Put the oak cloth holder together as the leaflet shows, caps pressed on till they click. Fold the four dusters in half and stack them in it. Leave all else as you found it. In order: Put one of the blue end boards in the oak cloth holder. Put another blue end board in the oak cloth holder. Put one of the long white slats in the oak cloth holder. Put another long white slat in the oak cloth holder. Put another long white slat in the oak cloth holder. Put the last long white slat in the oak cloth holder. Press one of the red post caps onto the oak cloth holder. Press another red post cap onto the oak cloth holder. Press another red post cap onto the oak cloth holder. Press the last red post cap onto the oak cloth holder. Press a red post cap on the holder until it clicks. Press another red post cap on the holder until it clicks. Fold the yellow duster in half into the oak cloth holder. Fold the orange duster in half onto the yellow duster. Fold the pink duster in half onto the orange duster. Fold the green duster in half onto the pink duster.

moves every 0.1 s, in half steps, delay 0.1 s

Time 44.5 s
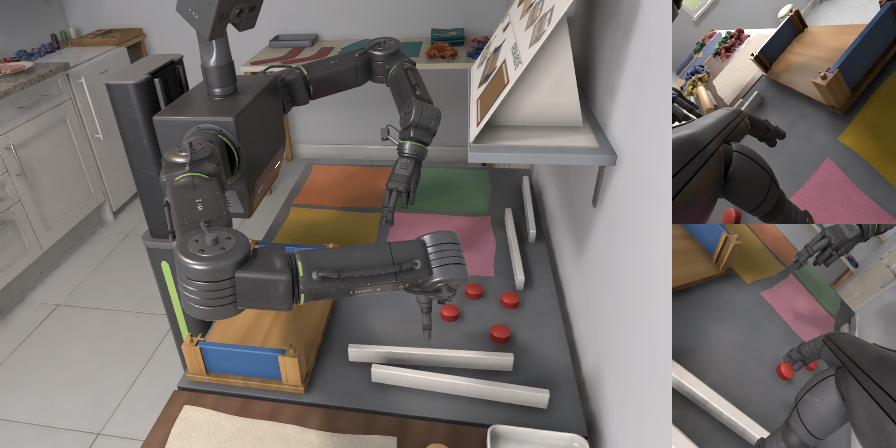C532 R529649418500600500515500599080t513490603i520589604m506589605r492534556l482533550e455597385 L524646501497600504544498590081t512510603i520412605m506411605r492466556l482467550e524588591

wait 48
R499500502t500510502i500492502m500495500 L505500504500494500500t500496501i500505501m500505500
R499502502t500516501i500486501m500490500 L512502504500486500500t500490501i500511501m500511500
R499506502t500516501i500486501m500488500 L522506505498476499500t500489501i500511500m500512500
R499508502t500512500i500490500m500488500 L528508507500468497500t500487500i500507499m500512500
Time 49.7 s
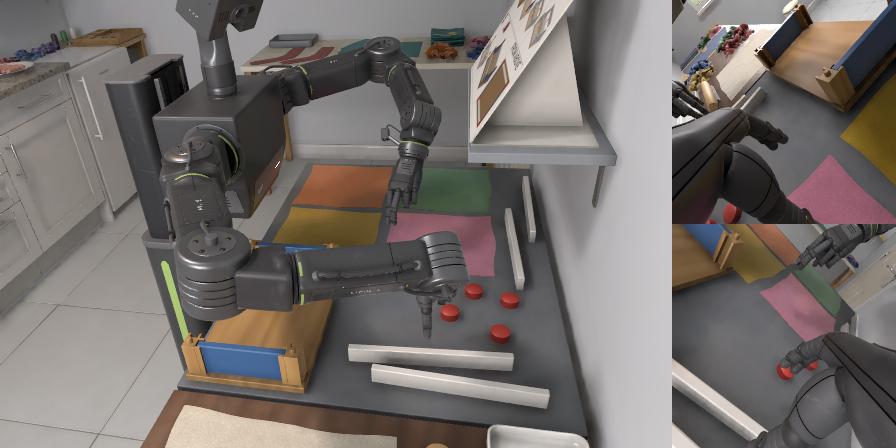C532 R529649418500600500515500599068t513500605i519579606m505583605r492534556l482533550e455597385 L525647501496600504539498592072t512504605i520420607m505418605r492466556l482467550e524588591

R500508503t500512500i500490500m500488500 L532508508500464497500t500489500i500507499m500512500
R500510503t500509500i500489500m500488500 L534508509500462497500t500489500i500511500m500512500
R499510502t500508500i500490500m500488500 L535508508498462499500t500488500i500512500m500512500
R499510502i500495500m500495500 L535508508498462499500t500495500i500507500m500505500e495486506
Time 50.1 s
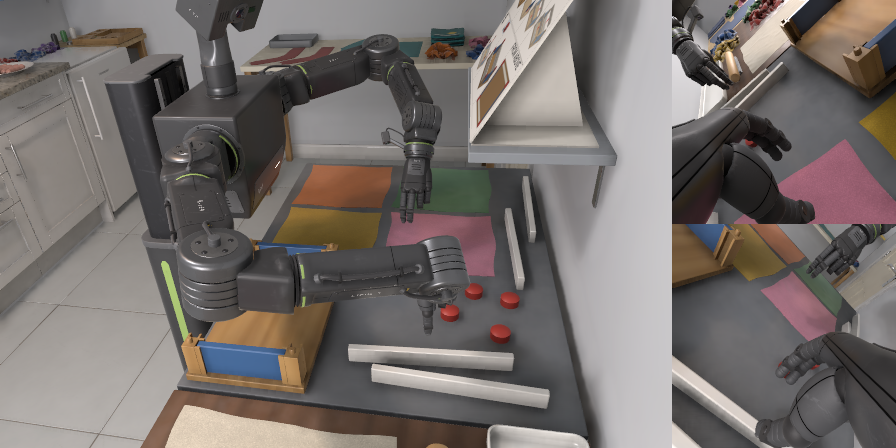C532 R529651418500600500515500599041t513514604i519566606m505568605r492534556l482533550e456598385 L531648502497600503518498598046t512490605i520431606m505432605r492466556l482467550e523588593

R499510502t500499500i500499500m500498500 L535508508500462497500t500497500i500505500m500504500e496482502
R499510502t500504499i500497499m500498499r500500499l500500499 L534508509500462497500t500497500e496482502
R499510502t500501500i501499500m500497500 L534510509500462497500t501497500m500503500l500500499e497486500
R499510502t500503500i500497500 L534508509500462497500t500499500m500501500e497484500
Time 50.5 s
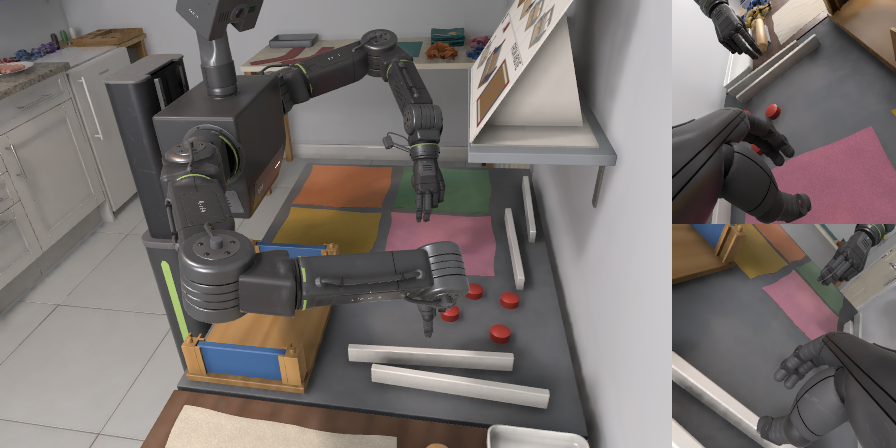C532 R529653418500600500515500599033t513516604i519562605m505563605r492534555l482533550e456599385 L538650503497600502494498600035t512485605i520438605m505438605r492466556l482467550e522585595

R499510502t500508499i500495499m500496499r500500498l501500498 L533508506500462497500t500499500
R499510502t499500500i500500499m499500500r500500501l501500500 L533508506500462497500
R499510502t500498500i500502500m500501500r500500501 L533510506500462497500l501500500
R500510503 L533508506500464497500
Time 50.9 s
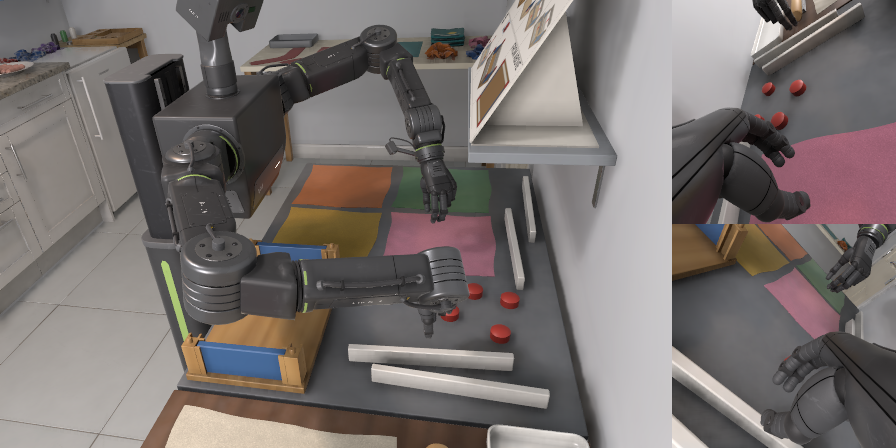C532 R529655418500600500515500599026t513521604i520559604m505560605r492534555l482533549e456599385 L544652504497600501470498595033t512484605i520438605m505439605r492466556l482467550e521582594

R500510503l500500501 L533508506500462497500
R499510502 L532508505500462497500
R499510502 L533508504500462497500
R497510503 L533508504500462497500e507506488
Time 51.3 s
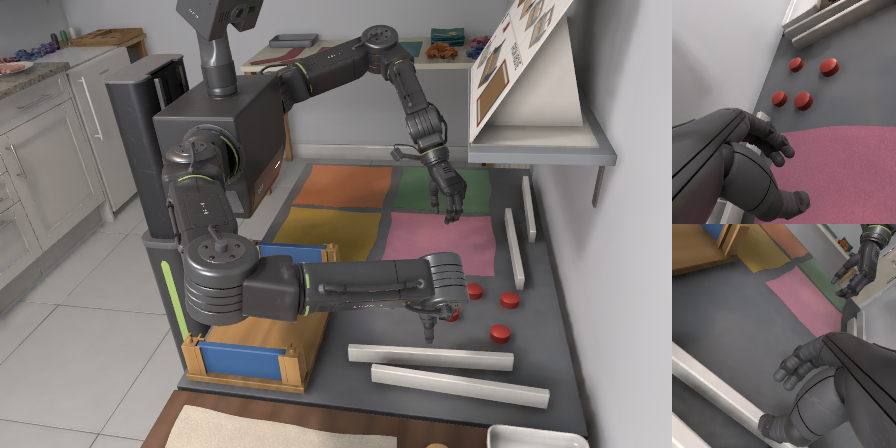C532 R530657418500600500515500599032t513517604i520562605m505562605r492534556l482533550e457600385 L551654505498600501449499586033t512483605i520438605m505438605r492466556l482467550e522582593

R497510503 L533508504500462497500e509508482
R499510502 L533510504500462497500e509508482
R499510502 L540510501500462497500
R500510503 L551514500500462497500
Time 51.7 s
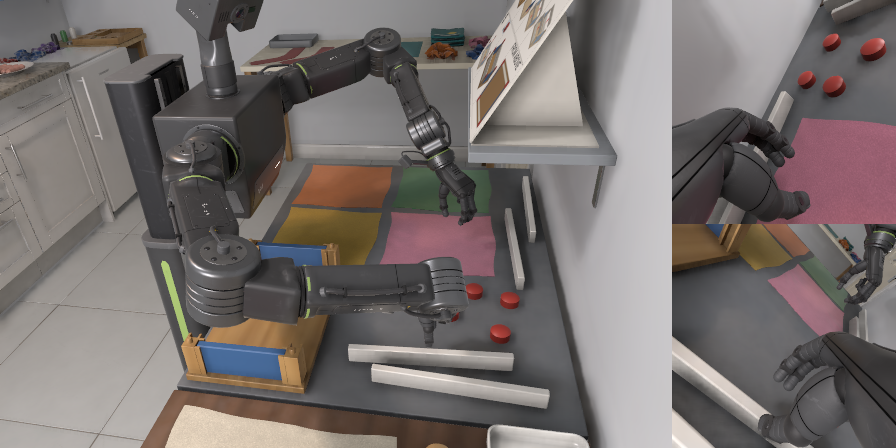C532 R530659418500600500515500599032t513517604i520562605m505562605r492534556l482533550e457601386 L557656505499600500430499571033t512483605i520438605m505438605r492466556l482467550e523584591

R500508503 L562518496498462499500
R499508502 L569520494498462499500
R499510502 L570520492500462500500
R499510502 L570518490501462498500e519518441
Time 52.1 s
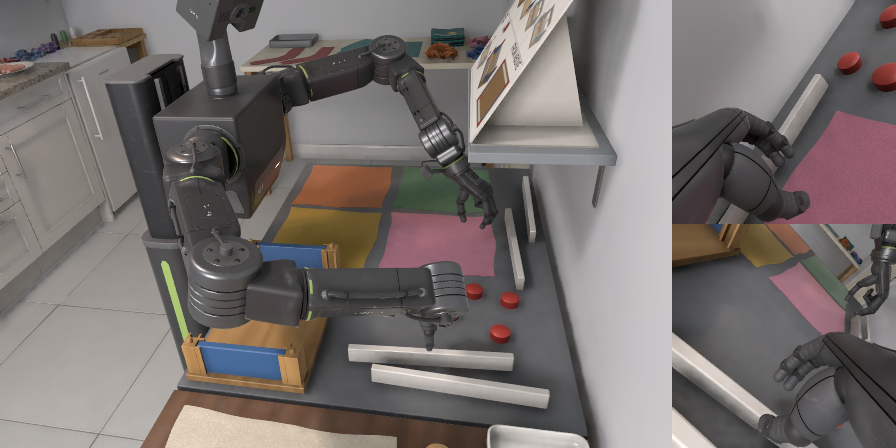C532 R530661418500600500515500599032t513517604i520562605m505562605r492534556l482533550e458602386 L567658504499600500416500555033t512483605i520438605m505438605r492466556l482467550e526587585

R499510502 L571520488501462498500e517518437
R499510502 L570518487500464497500
R499508502 L561518488498466499500
R499506502 L553514489498470499500
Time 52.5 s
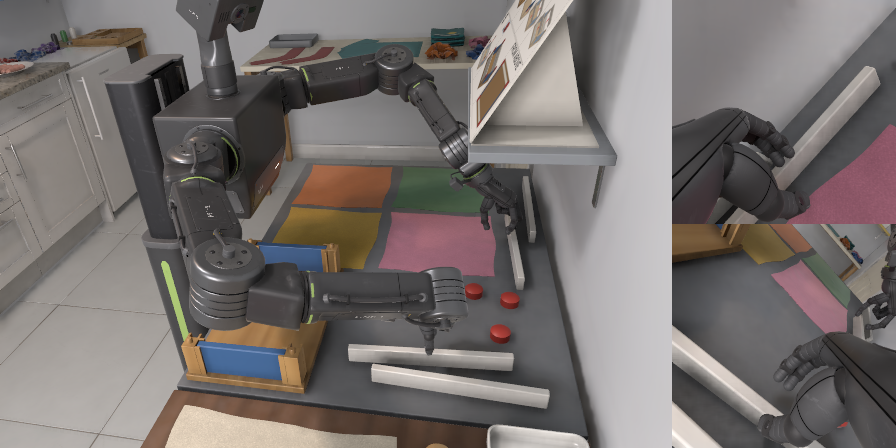C532 R530664418500600500515500599032t513517604i520562605m505562605r492534556l482533550e458602386 L582663501499600500405499531033t512483605i520438605m505438605r492466556l482467550e529591575

R499504502 L539510493500478497500
R499502502 L528506494500484497500
L514504498
hold
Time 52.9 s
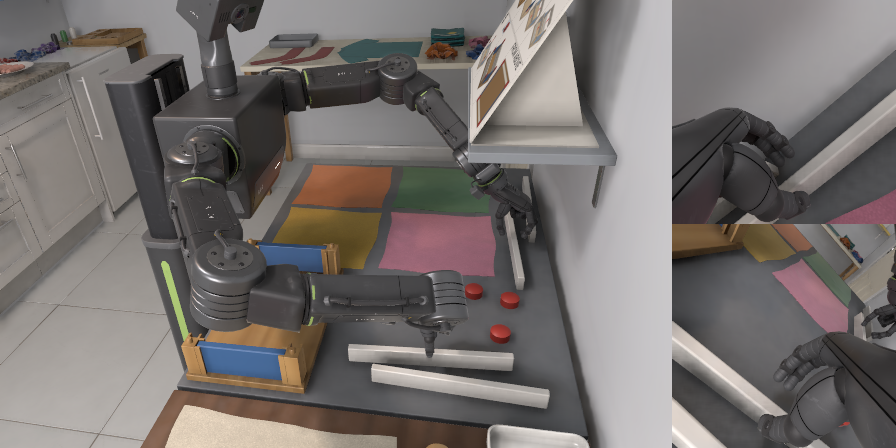C532 R530665418500600500515500599032t513517604i520562605m505562605r492534556l482533550e458603386 L589665500500600499402500518033t512483605i520438605m505438605r492466556l482467550e530594567

hold
L497498503500500500500
hold
L499498502
hold
R499500502 L499500502
R499504502 L499504502
R497508503 L499508502
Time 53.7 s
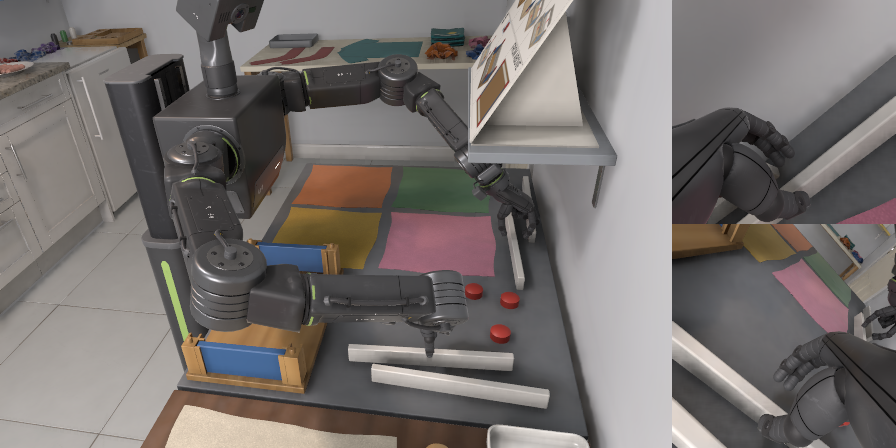C532 R530665418500600500515500599032t513517604i520562605m505562605r492534556l482533550e458603386 L590665500500600500402500517033t512483605i520438605m505438605r492466556l482467550e530595566

R497516503 L499516502
R497522503e512504504 L497522503
R499524502 L497524503
R499522502 L499524502
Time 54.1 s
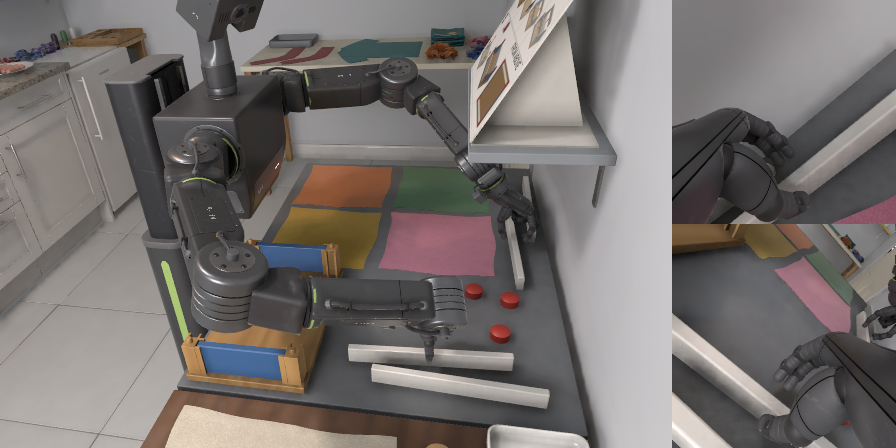C532 R530668418500600500515500599032t513517604i520562605m505562605r492534556l482533550e459604386 L590668500500600500402500517033t512483605i520438605m505438605r492466556l482467550e530596566

R499522502 L499522502
R499518502 L499520502
R497514503 L499514502501500498500
R497510503 L499510502
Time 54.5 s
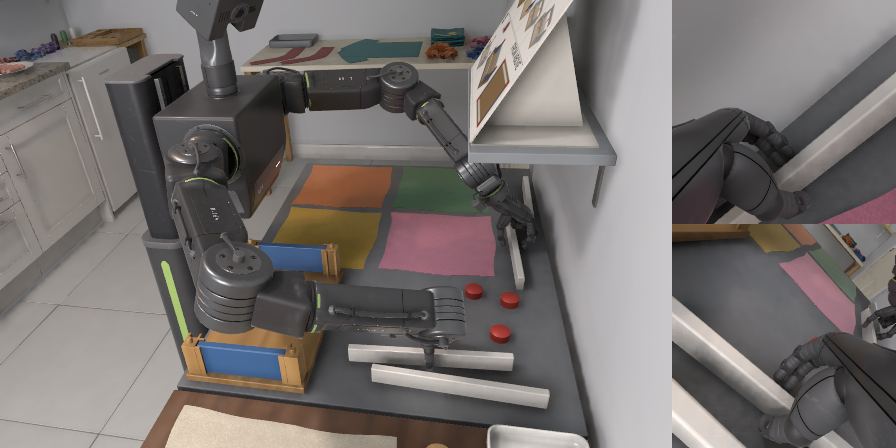C532 R530672418500600500515500599032t513517604i520562605m505562605r492534556l482533550e460605387 L590672500500600500402500517033t512483605i520438605m505438605r492466556l482467550e530599565

hold
hold
hold
Rt500502500i500497500m500497500 Lt500497500i500503500m500503500
Rt500505500i500495500m500495500 Lt500494500i500506500m500505500
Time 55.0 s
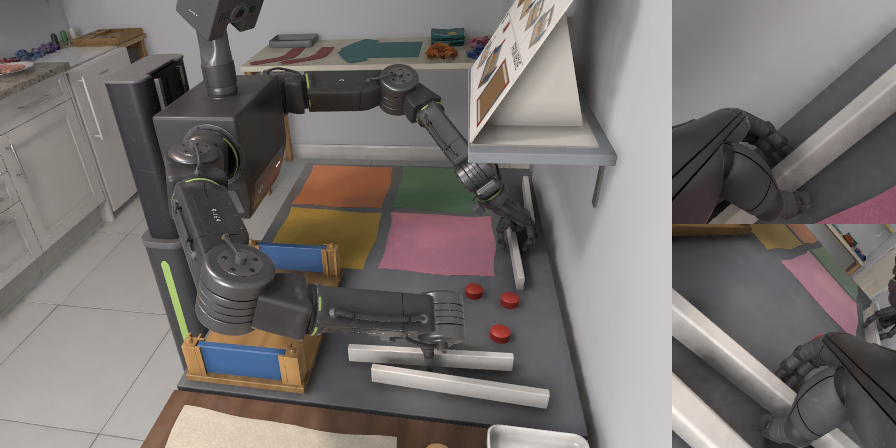C532 R530673418500600500515500599032t513517604i520562605m505562605r492534556l482533550e460606387 L590673499500600500402500517033t512483605i520438605m505438605r492466556l482467550e530600564

Lm500505500
Ri500495500m500495500 Lt500495500i500506500m500505500
Rt500503500i500495500m500495500 Lt500495500i500506500m500505500
Rt500503500i500495500m500495500 Lt500496500i500506500m500505500
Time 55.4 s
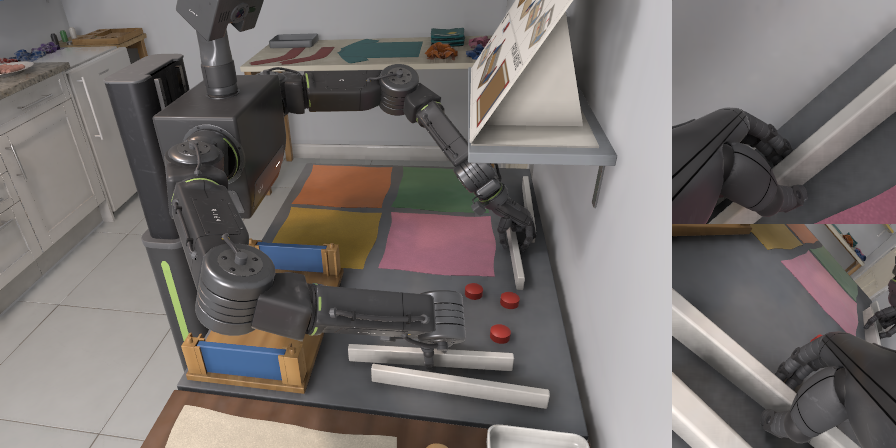C532 R530673418500600500515500599022t513522604i520556605m505556605r492534556l482533550e460605387 L590673499500600500402500517020t513477605i520445606m505444605r492466556l482467550e530600564

Rt500503500i500495500m500495500 Lt500495500i500506500m500505500
Rt500503500i500495500m500495500 Lt500495500i500506500m500505500
Rt500503500i500495500m500495500 Lt500497500i500501500m500505500
Rt499504500i500495500m500495500 Lt500496499i499504499m500502499
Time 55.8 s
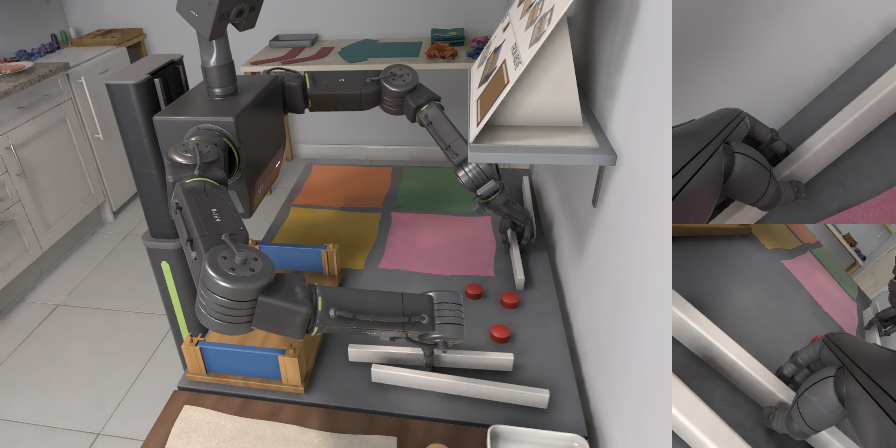C532 R530673418500600500515500599013t513525604i520550606m505550605r492534556l482533550e460605387 L590673499500600500402500517011t513474605i520450606m506449606r492466556l482467550e530600564

Rt500502499i500498499m500499499 Lt501489496i499506497m499504497r500500498l500500499
Rt501509497i499496498m500496497r500500498l500500499 Lt502482493i498510496m499507496l500500498
Rt502516495i498493497m499493496l500500498 Lt502481493i498510496m499508496r500500497
Rt502518494i498492497m499492496r500500497l501500498 Ll501500498
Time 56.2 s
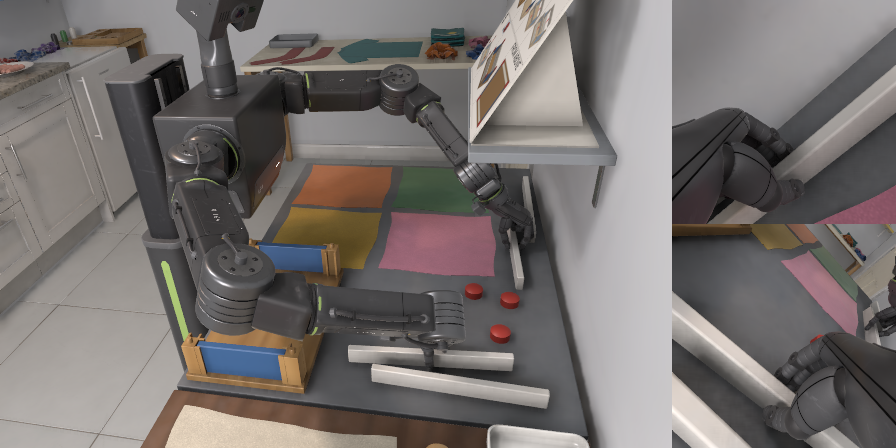C532 R530673418500600500515500599010t513526604i520549605m506549605r492534555l482533550e460605387 L590673499500600500402500517009t513472604i520451605m505450605r492466554l482467548e530600564

Rl501500498 Li498510496r500500498l501500498
Ri499491497r500500498l501500498 Lr500500498
Rr500500498 Lr500500498l500500498
Rr500500498l500500498
Lr500500498l500500498
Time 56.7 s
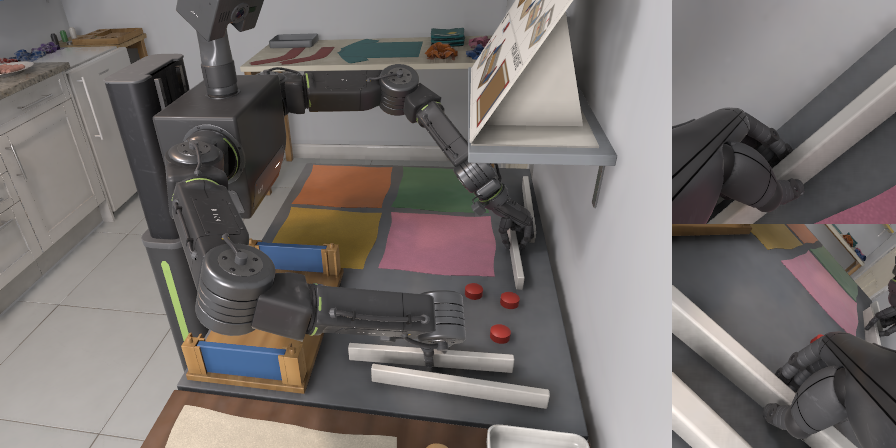C532 R530673418500600500515500599009t513527604i520549605m505549605r492533552l483533547e460606387 L590673499500600500402500517009t512472604i519451605m505450605r492467551l483467546e530600564

Rr500500498l500500498
R499496502
R499488502 L497494503r500499498l500499499
R499478502t501516495r500501498l500501499 L497490503
R497464503 L497486503e501488496
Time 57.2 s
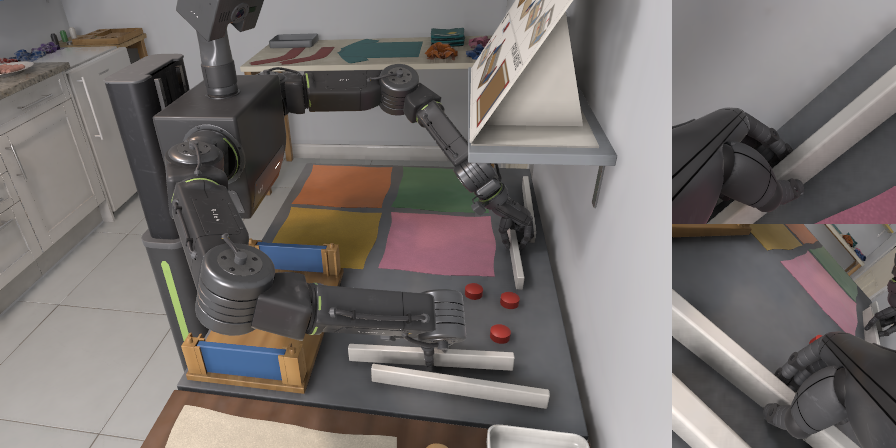C532 R530672418500600500515500599009t513527604i520549605m505549605r492533550l482533545e460605387 L590673499500600500402500517009t512472604i519451605m505450605r492466549l482467544e530600564

R497452503 L499482502
R497444503 L499480502
R497444503t501516494r500501499l500501499 L499478502
R497448510500504500500 L497478503
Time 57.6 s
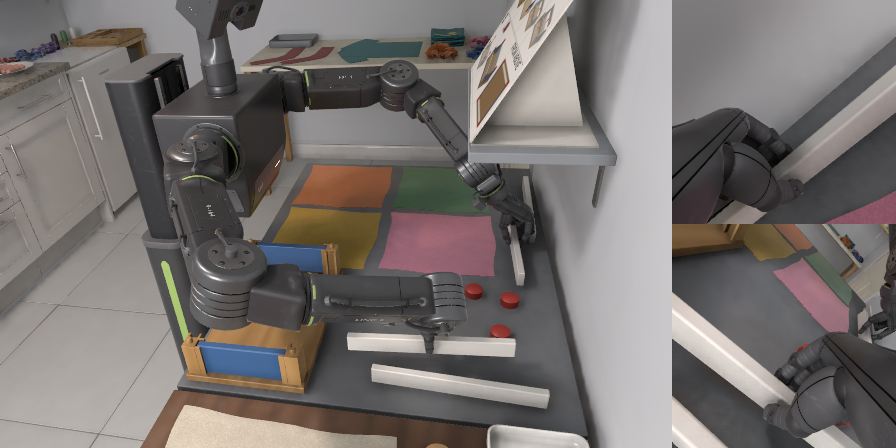C532 R530664418500600500515500599009t513527604i520548605m505549605r492534548l482534544e458602386 L590670500500600500402500517009t512472604i519451605m505450605r492466548l482466543e530597564

R497452516500508500500 L497480503
R494462526502516501500 L497480503
R492472532502524501500m500492497r499501499 L496480505
R491480537500530500500 L493480505
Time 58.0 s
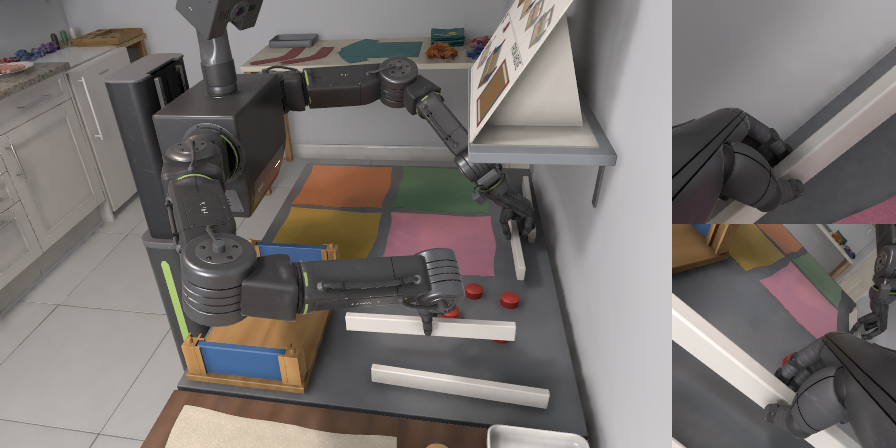C532 R530657420500600500519500598009t513527604i520548605m505549605r492535547l482535543e456600385 L590667500500600500402500517009t512472604i519451605m505450605r492466548l482466543e530596565

R490482541500532500500 L491480508
R491484544500532500500 L487480513
R491484544500530500500 L482482519
R491486544500530500500 L480484522499502502500t501482494i499510497r500499499l500499499
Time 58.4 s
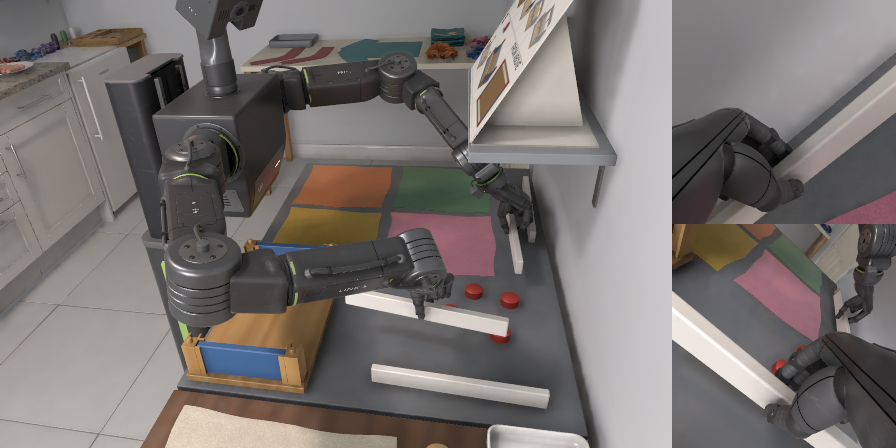C532 R528654428500600500540500592009t513527604i520548605m506549605r491536547l482535543e452598384 L588664501501600500402500517009t512472604i519451605m505450605r492466548l482466543e530593568

R491484544501530498500e491486498 L478488524e499494520
R491484544501530498500 L477490525e496488525
R489486545501532498500 L476492527
R488486544500532500500 L477490525500502500500
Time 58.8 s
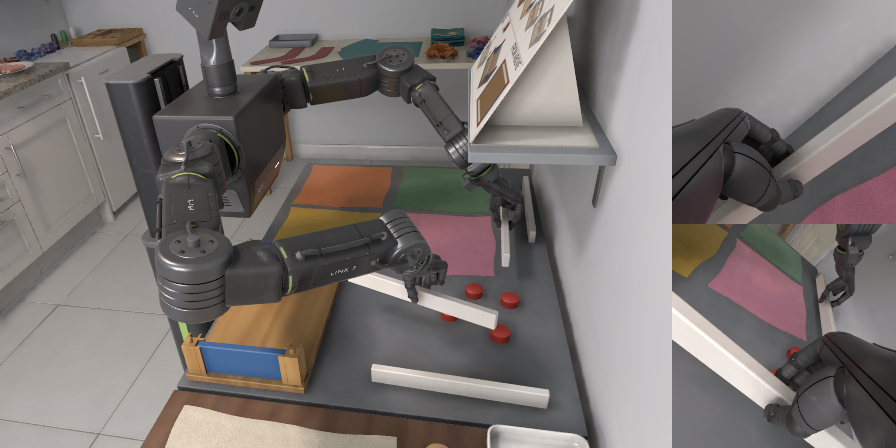C532 R527652435500600500557500582009t513527604i520548605m506549605r491536547l482535543e450596383 L585662505500600500402500518009t511472605i520451606m505450605r492465547l482465543e529591573

R488486544500530500500 L477490525
R491488544502530501500 L479488527
R489490545502530501500 L482486529t503481493r499499500
R489490545500532500500 L483486527
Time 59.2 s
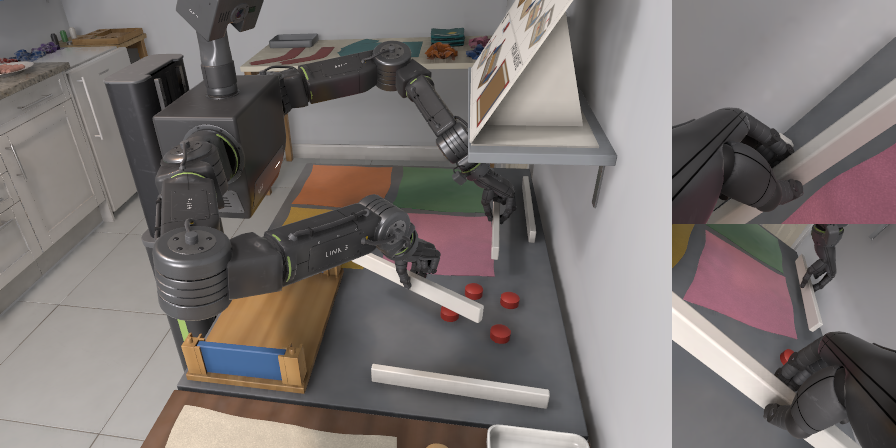C532 R525650443500600500572500570009t513527604i520548605m506549605r491536547l482535543e449595383 L581660510500600500402500519009t511472605i520452606m505450605r492465547l482465543e528589579

R489490545500532500500e521488506 L485486529
R488492544500532500500t503516494 L486486527499502502500e491486524
R486492546500530500500 L487484528e491488524
R488492547500530500500 L487482528
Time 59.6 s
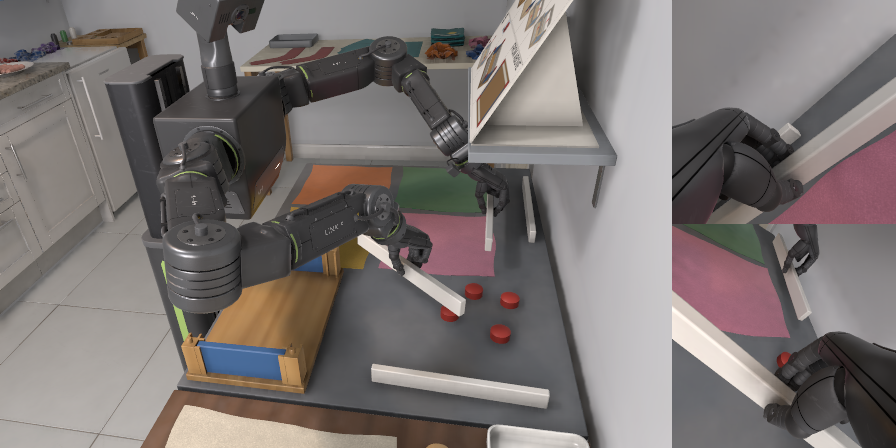C532 R524648451500600500584501554009t513527604i520548605m506549605r491536547l482535543e453594384 L579658514500600499402500519009t512472605i520451606m505450605r491464547l482465543e526588584

R488494547500530500500 L487482528
R488496547501532498500 L490482528
R486496546501532498500 L490482528
R486496546501532498500 L492482529
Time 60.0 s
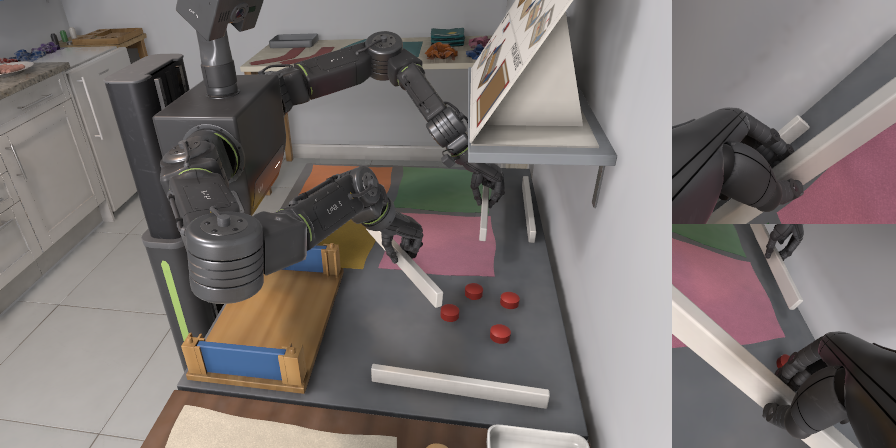C532 R522647459500600500593500537009t514527604i520549605m506549605r491536547l482535543e459592386 L577655519500600499402500520009t512472605i520451606m505450605r491464547l482465543e524586590

R486496546500532500500 L493482528
R487498548500530500500 L493480528
R487498548500530500500e569492542 L493482528
R487500548498532499500e574480549 L493482528
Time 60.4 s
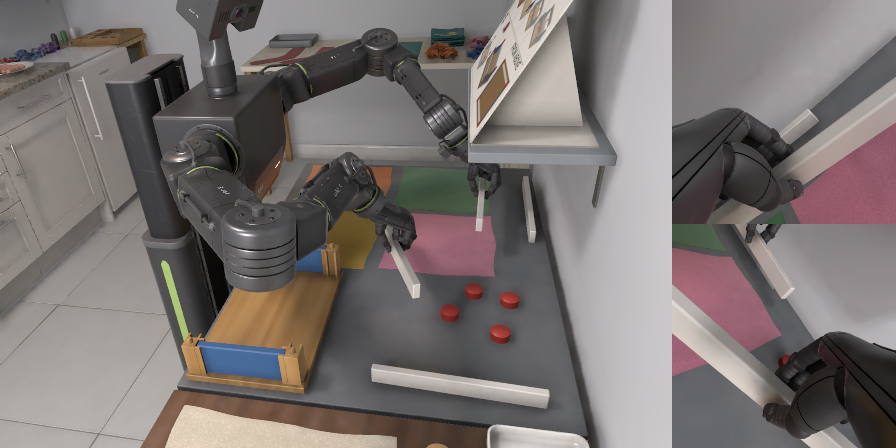C532 R520647467500600500598500518009t514527604i520549605m506549605r491536547l482535543e469593391 L576652524500600499402500520009t512472605i520451606m505450605r491464547l482465543e522584594

R485498547498532499500e573468556 L493480528
R486498546498532499500e573458569 L493480528
R486498546500530500500t501516495i498490496m499492496e567436577 L493482528
R487498541500528500500e557424582 L493482525502502501500
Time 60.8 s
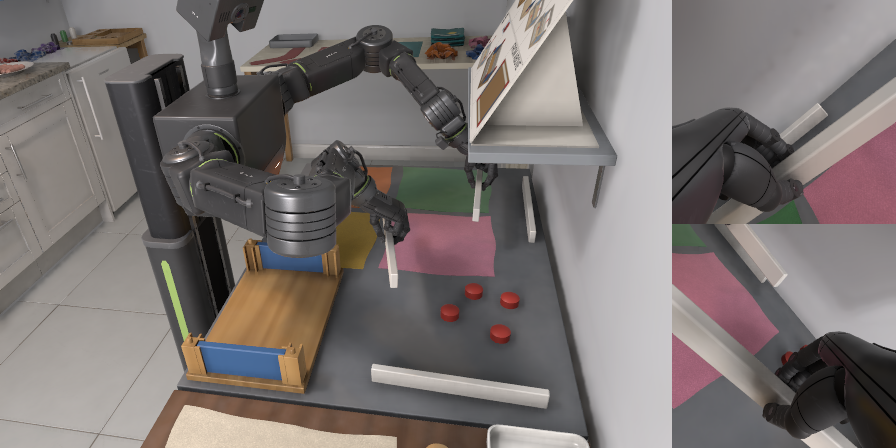C532 R518647476501600500600499498009t514527604i520549605m506549605r491536547l482535543e483588401 L575649529500600499402500520009t512472605i520451606m505450605r491464547l482465543e519583599

R490498535500524500500e544426579 L494484521
R492498527500518500500e530444565 L495488516
R493498518500512500500e518460548 L497492510t504481493i498510496
R494498508500508500500 L496494505
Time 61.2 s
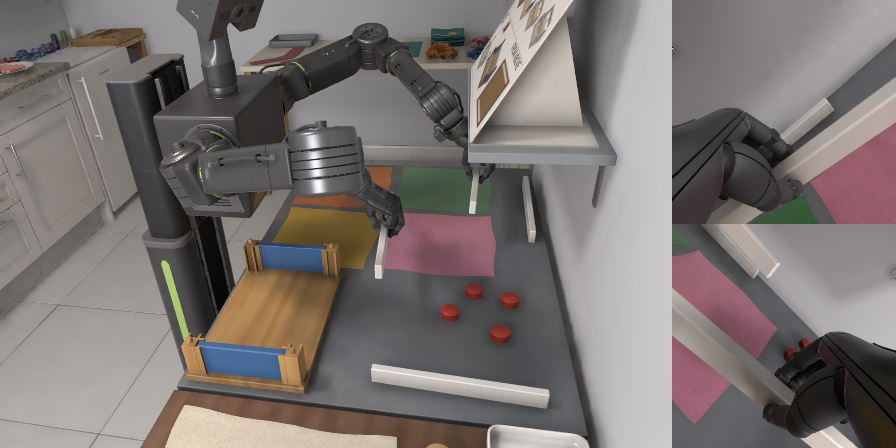C532 R516647482501600500599499484009t513527604i520548605m505548605r491536547l482535543e492575415 L574646533499600500402499521009t512472605i520451606m505450605r491464547l482465543e517582603

R496498502
hold
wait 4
R497500497 L497498497
hold
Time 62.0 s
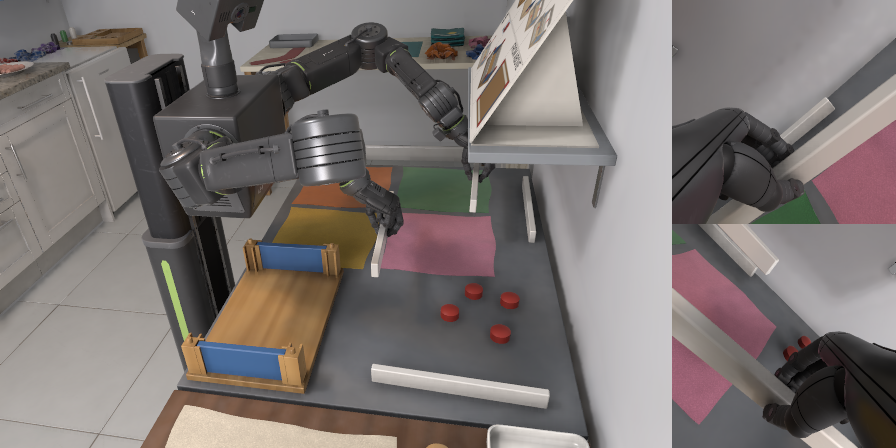C532 R516647483501600500598499482009t513527604i520548605m505548605r491536547l482535543e493573418 L574646534499600500402499521009t512472605i521451606m505450605r491464547l482465543e516582603

hold
hold
hold
B495497500
B487492500
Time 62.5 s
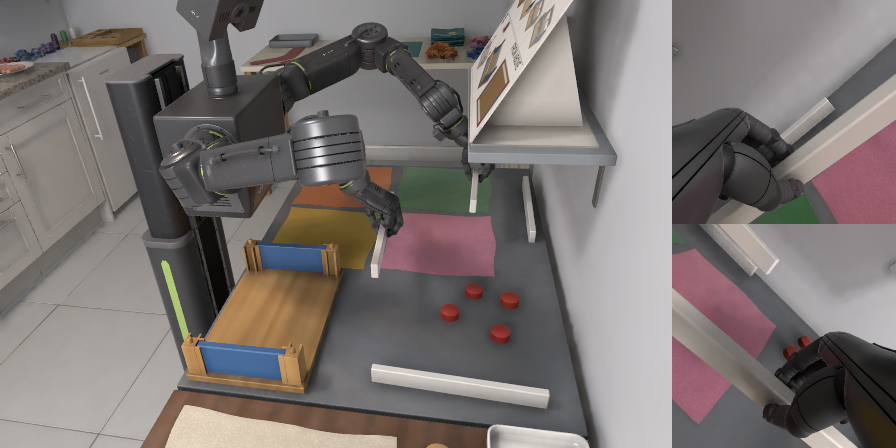C532 R516647483501600500598499482009t513527604i520548605m505548605r491536547l482535543e493573418 L574646533499600500402499521009t512472605i521451606m505450605r491464547l482465543e516582603

L493494497500500497500 B478487500
Li497511496m500507497 B469482500
B461477500
L496496499 B454473500
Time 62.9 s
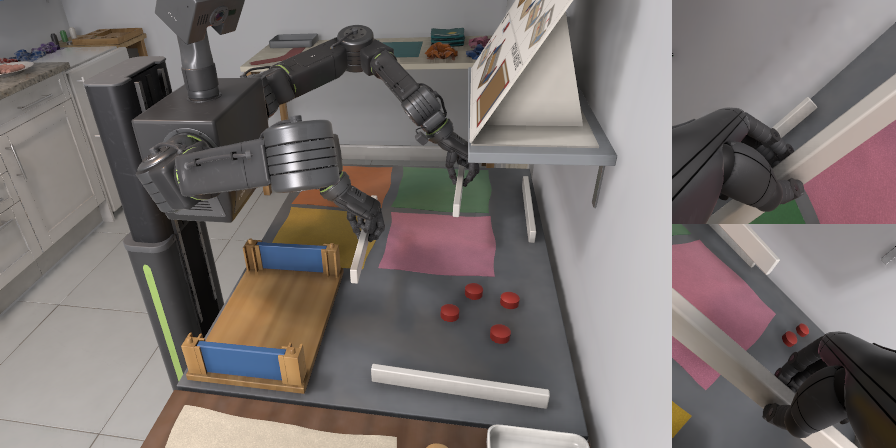C532 R504647478501600500598499482009t513527604i520548605m505548605r491536547l482535543e483573414 L562646529500600499402500521009t512472605i520451606m505450605r491464547l482465543e506582600

B449471500
B446469499
B444467499
B443466500
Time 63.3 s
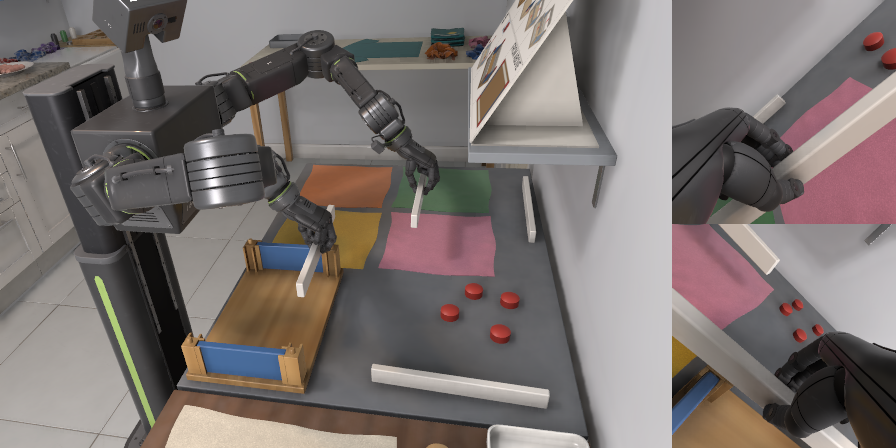C532 R478647470501600500598499481009t513527604i520548605m505548605r491536547l482535543e459573406 L537646521500600499402500521009t512472605i519451606m505450605r491464547l482465543e482582592

B444467500
B447469500
B451472500
B457475500
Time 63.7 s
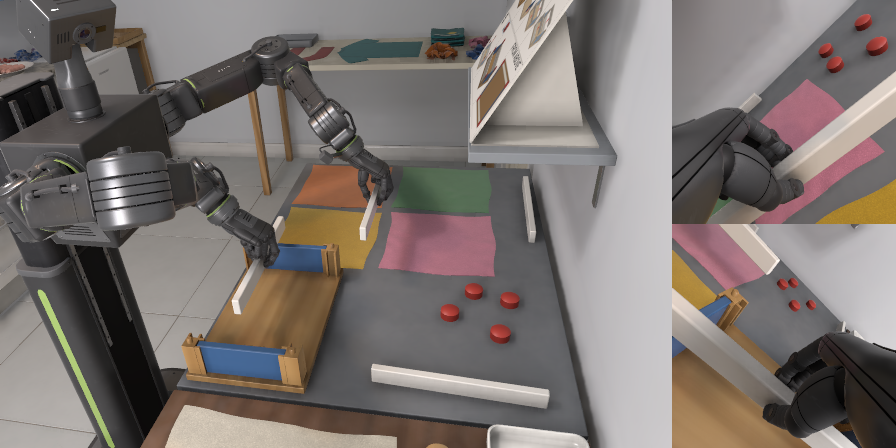C532 R455647462501600500598499481009t513527604i520548605m505548605r491536547l482535543e432573397 L513646512500600500402500521009t512472605i519451606m505450605r491464547l482465543e455582583

B464478500
B472483500
B480489500
B489494500
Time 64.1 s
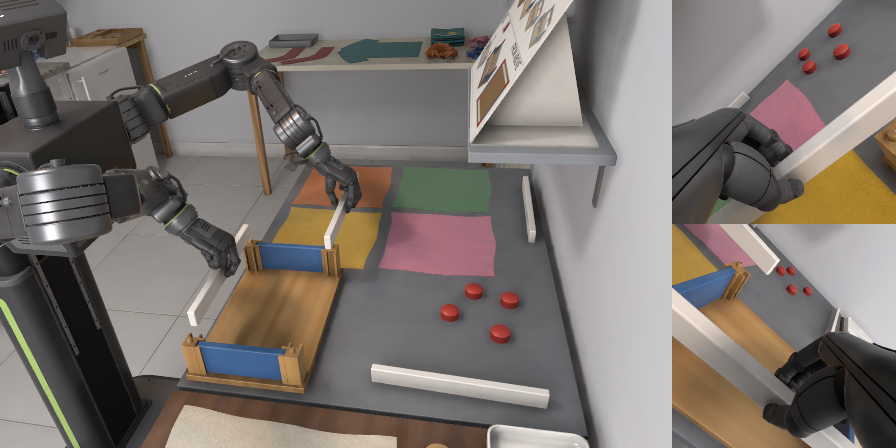C532 R435647455501600500598499481009t513527604i520548605m505548605r491536547l482535543e414573391 L494646506500600500402500521009t512472605i519451606m505450605r491464547l482465543e437582576

hold
hold
hold
hold
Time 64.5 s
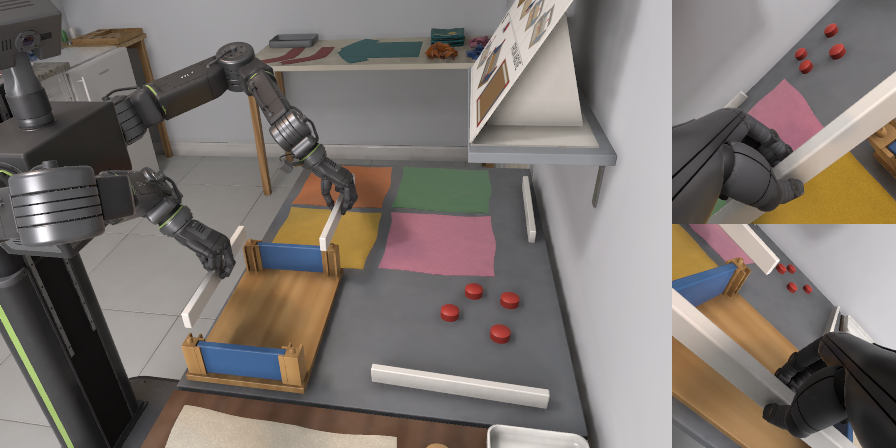C532 R434648455501600500598499481009t513527604i520548605m505548605r491536547l482535543e411573390 L493646506499600500402500521009t512472605i519451606m505450605r491464547l482465543e434582575

hold
hold
hold
hold
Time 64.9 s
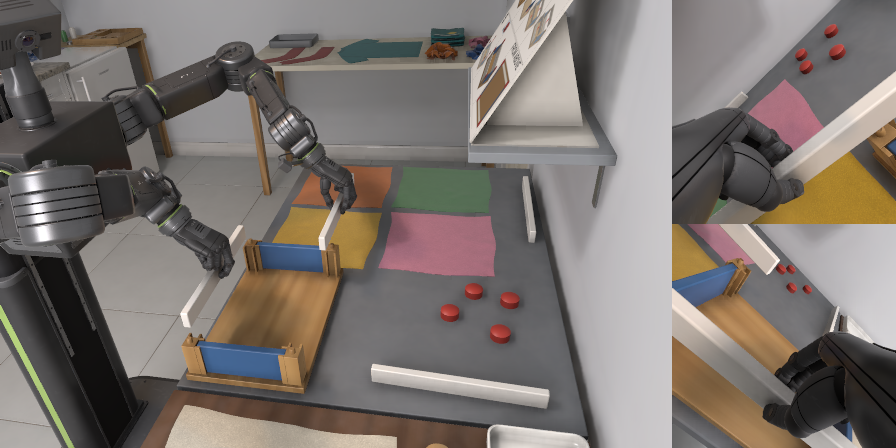C532 R434647455501600500598499481009t513527604i520548605m505548605r491536547l482535543e411573390 L492646506500600499402500521009t512472605i519451606m505450605r491464547l482465543e434582576

R498502499e500496503
R500504500e501490508
R500508500e503490512
R502510501500500497500e505488517
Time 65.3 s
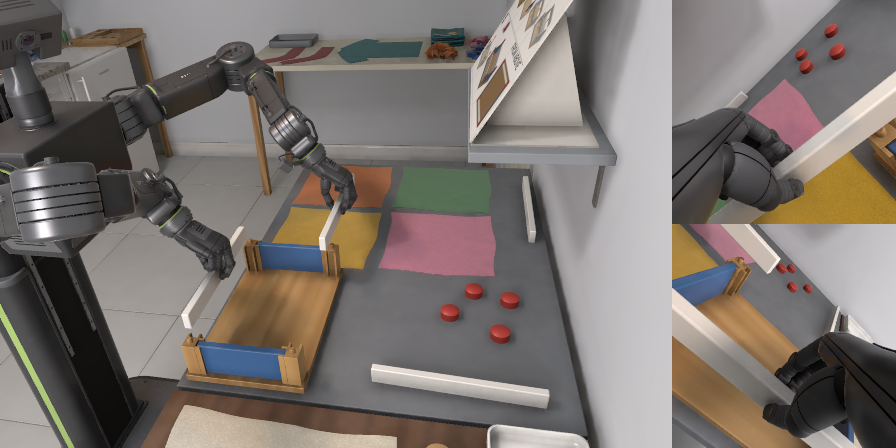C532 R434648455501600500598499481009t513527604i520548605m505548605r491536547l482535543e411572391 L492646506500600500402500521009t512472605i519451606m505450605r491464547l482465543e434582576

R502512501e505490519
R503512503500502497500e508490519
R502512501e506490518
R502510501e505490517
